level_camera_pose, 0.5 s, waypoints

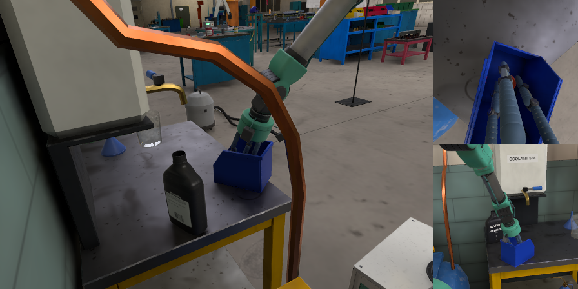R 44 471 816, -32 93 17, -50 -32 80, 46. Camera 1277, -3 43 90, 100 6 0
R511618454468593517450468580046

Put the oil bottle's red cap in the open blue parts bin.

R509624455467593516450468581061
